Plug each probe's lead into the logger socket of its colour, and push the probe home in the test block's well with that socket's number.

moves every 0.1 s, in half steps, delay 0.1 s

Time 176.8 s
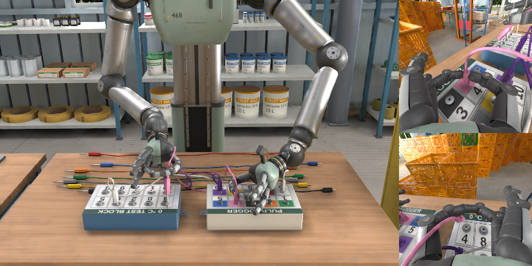C523 R469634495515523404401498484000t500493627i523578645m500503629r477578645e413606623 L521648493423521440441510580007t500515628i523423646m500490632r477422645e604574576

L504514504t500484489m500527478
L500506504t500494497m500511494
L498502504t500501500m500501500
L496498504m500499500
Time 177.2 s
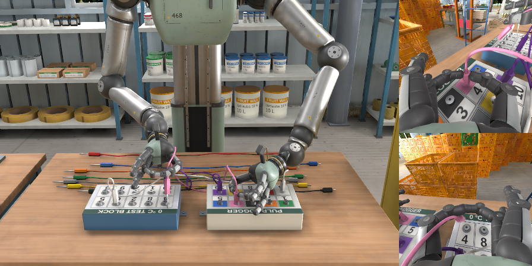C523 R469635495515524404401498484000t500493627i523578645m500503629r477578645e413606623 L521648493423523440441510580008t500515629i523423646m500490632r477422645e604573576

L496496504
L494494502t500501500m500499500
Lt500503500m500498500
Lt500507500i500492496m500493499r500492496
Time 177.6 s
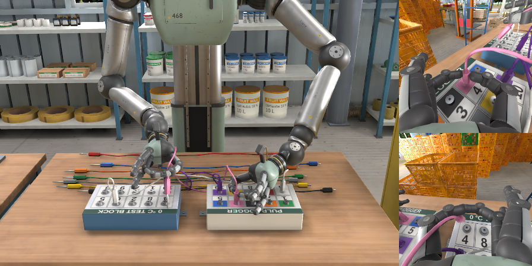C523 R469635495515524404401498484000t500493627i523578645m500503629r477578645e413606623 L521648493423523440441510580011t500516628i523423646m500487632r477422645e605572576

Lt500507500i500486492m500490498r500486492
Lt500504500i500483490m500491498r500486492
L500498502i500487491m500497500r500487491
L502496504t500500501i500489492r500488491
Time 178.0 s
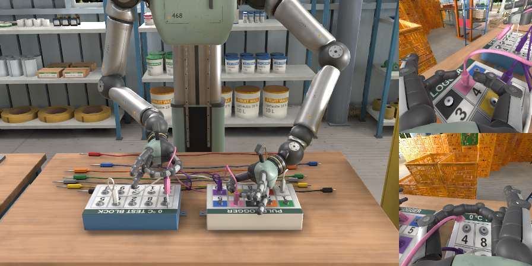C523 R469634495515524404401498484000t500493627i523578645m500503629r477578645e413606623 L520648493423523440441510580026t500522628i523408637m500478630r477409638e605572576

L510486510t500501501i500492493m500500501r500491493
L518472515i500494495r500494495
L523452521498504500500t500501500e538460507
L523438521494510498500
